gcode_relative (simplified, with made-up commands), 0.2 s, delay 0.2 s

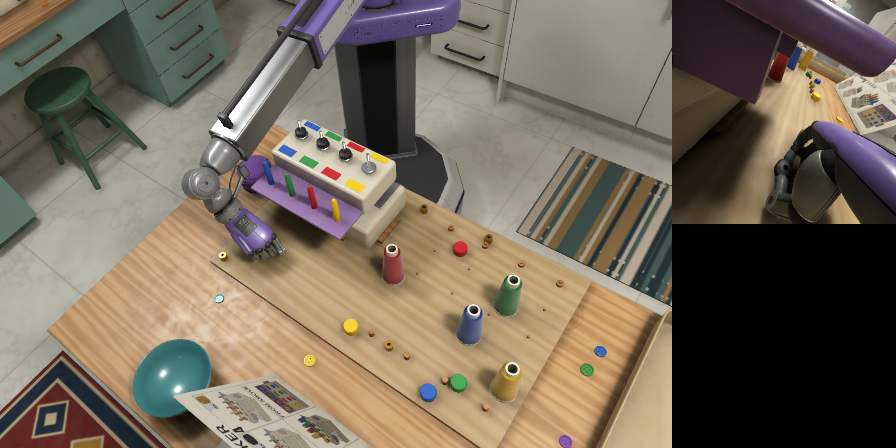R 687 -333 8, -13 16 -98, 78 63 0, 3, tips 18 30 104, 18 64 105, 7 33 78, -8 29 71, -17 31 62. Base. Camera 1384 -127 1037, -58 -4 -81, 8 99 -11

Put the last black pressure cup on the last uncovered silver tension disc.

G91 G1 X2.3 Y-0.3 Z23.1 A0.0 B0.0 C-0.5 S0.0
M100 (ring) 0.0 0.4 1.0
